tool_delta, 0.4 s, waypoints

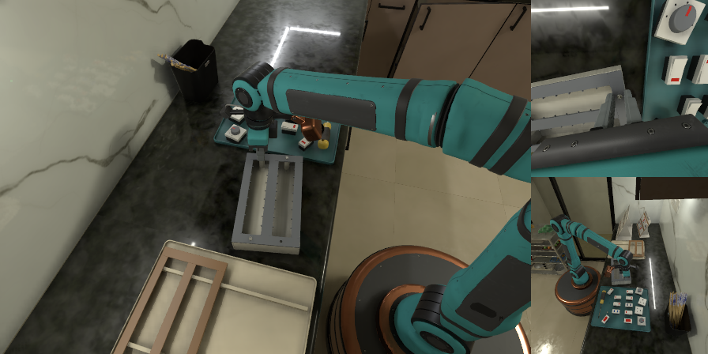R -29 627 516, 0 100 0, 7 0 100, 18. Base. Camera 692, -2 82 57, 100 3 0

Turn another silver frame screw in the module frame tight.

R500500495499500380500 B500500500
